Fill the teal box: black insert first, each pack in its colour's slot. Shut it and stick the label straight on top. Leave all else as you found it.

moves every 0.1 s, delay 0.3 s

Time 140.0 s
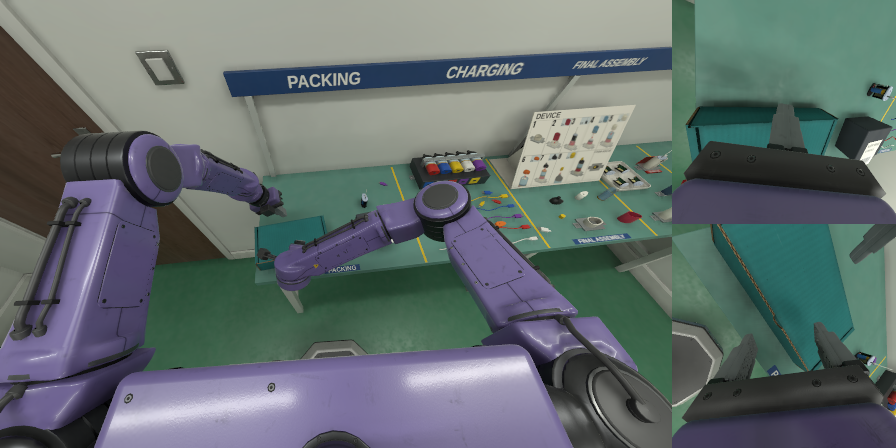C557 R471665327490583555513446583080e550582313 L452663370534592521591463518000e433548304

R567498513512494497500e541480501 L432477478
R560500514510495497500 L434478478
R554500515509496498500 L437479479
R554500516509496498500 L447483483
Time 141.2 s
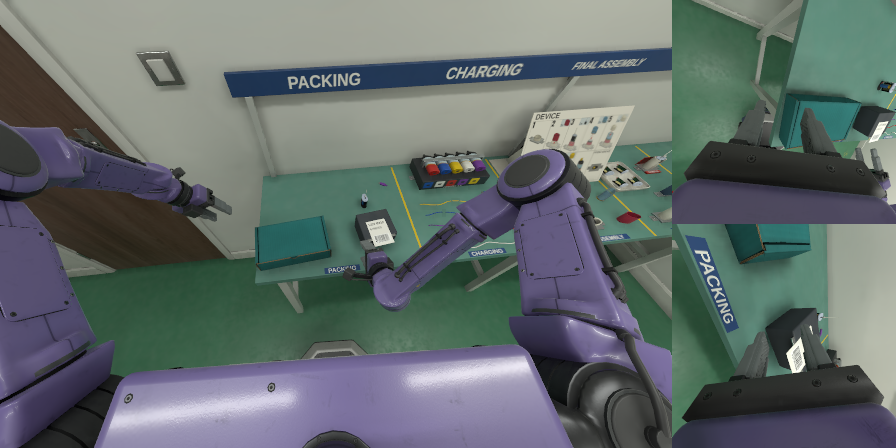C557 R525662333482557580492418557046e582564311 L408647357534592521591463518050e409534291

R513497501
hold
hold
hold
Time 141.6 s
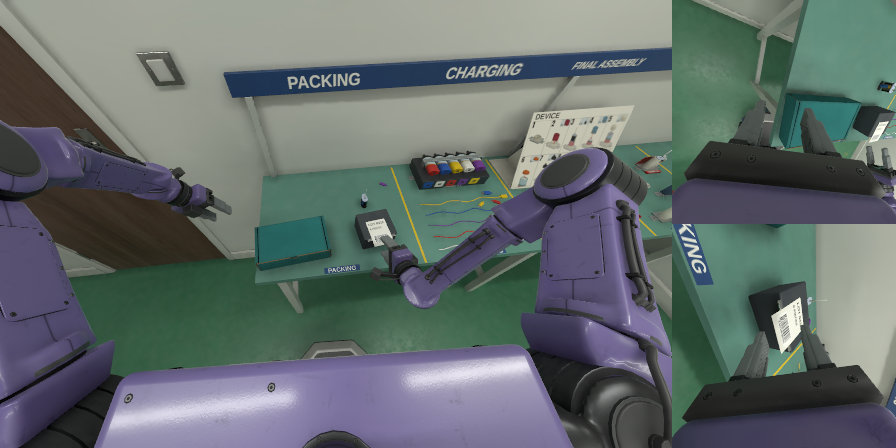C557 R541660336479550584488414549046e592560306 L408646357534592521591463518050e409534291

R501502510500501500500
R501504518
R500507524
R498508523
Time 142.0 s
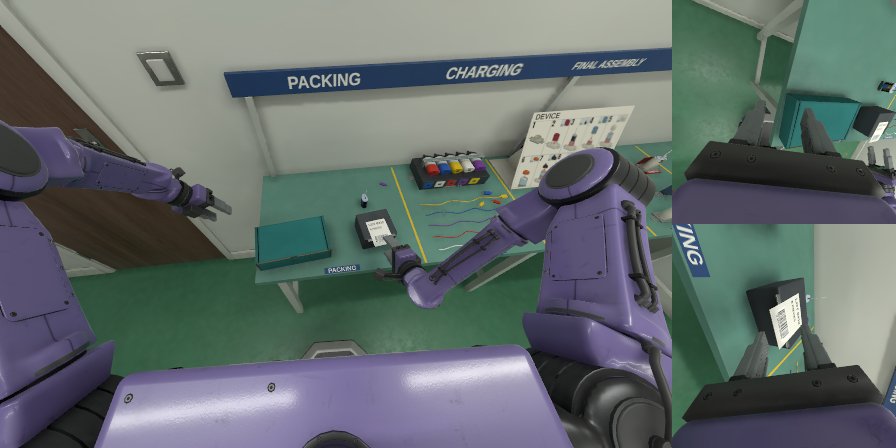C557 R542660336479550584488413548046e593560306 L408647357534592521591463518050e409534291

R498508517
R498506511
hold
hold
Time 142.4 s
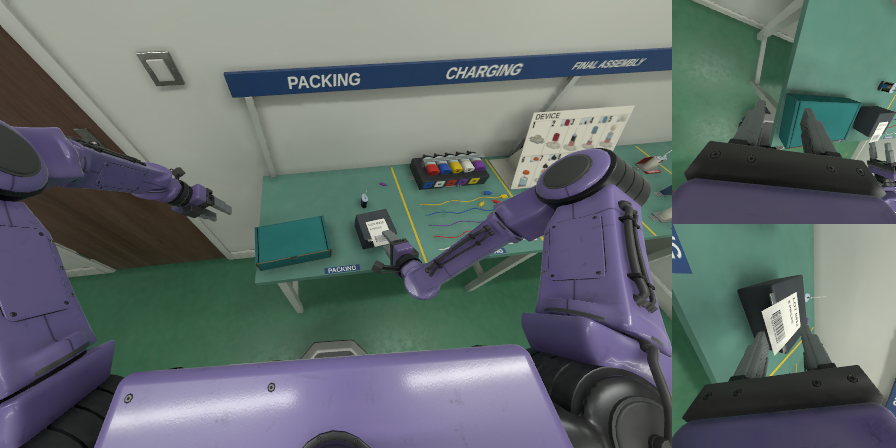C557 R542662343480550584488413548046e592561307 L408647357534592521591463518050e409534291

hold
R499500500500500500460
R499500500500500500460
R500500500500500500462
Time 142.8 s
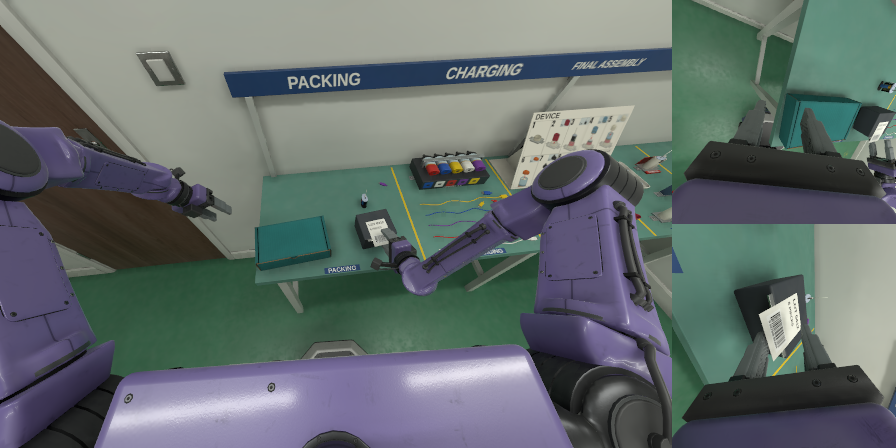C557 R541663345480550584488413548046e591562307 L408647357534592521591463518050e409534291

R500500500
hold
hold
hold
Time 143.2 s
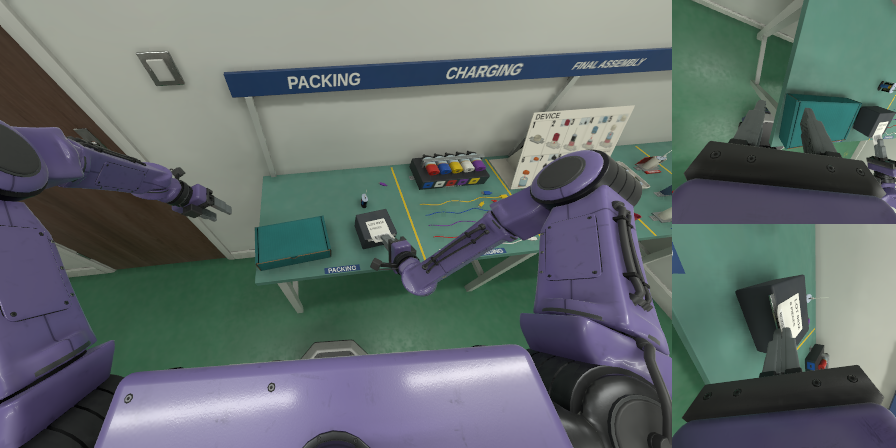C557 R541663344480550584488413549000e591562307 L408647357534592521591463518050e409534291

R501498497
R502495494
R503493490
R503492487
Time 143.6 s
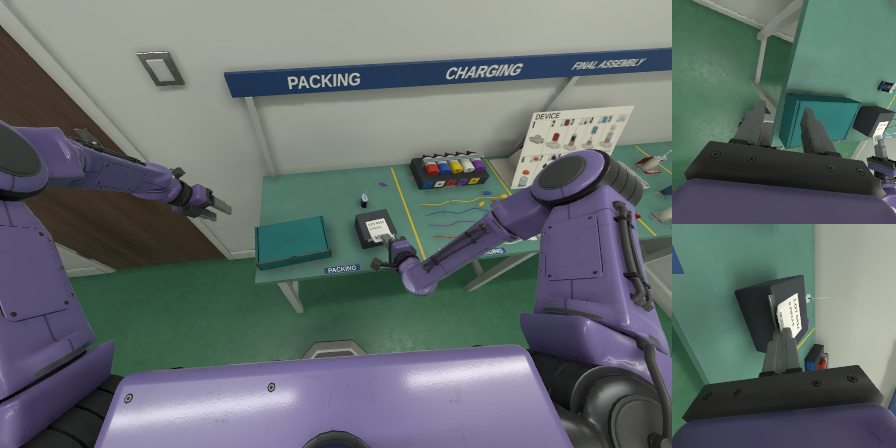C557 R541663344480550584488413549000e591562307 L408647357534592521591463518050e409534292

R503490486
R503487487
R504481486
R504475484
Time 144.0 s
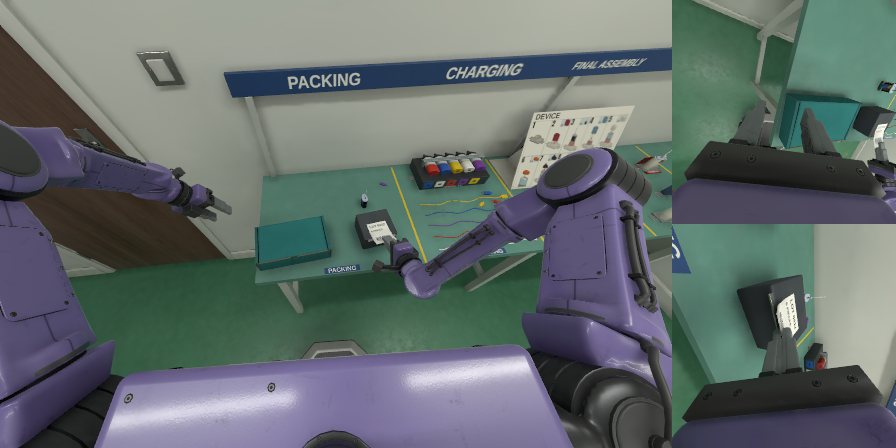C557 R542661341480550584488413548000e593560306 L408647357534592521591463518050e409534292

R504469483
R502466485
R496467498500501500500
R489470513
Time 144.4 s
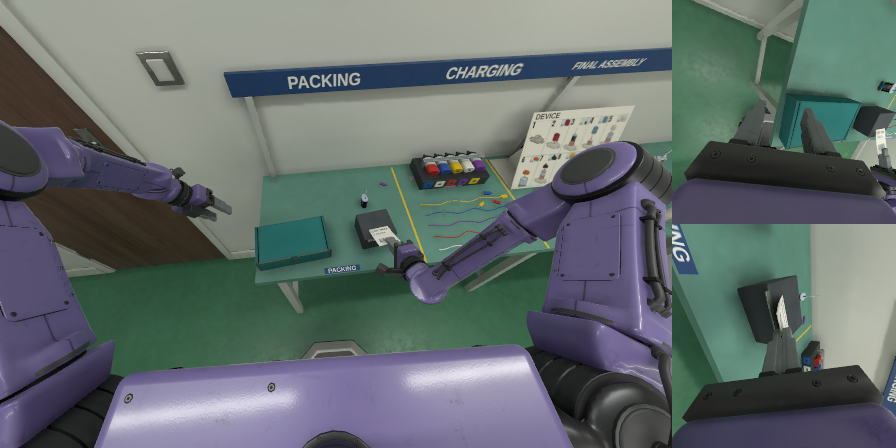C557 R543655337480550584488413549000e594556304 L408647357534592521591463518050e409534291

R480477529
R474484536500502500500
R470493525
R467500508500502501500
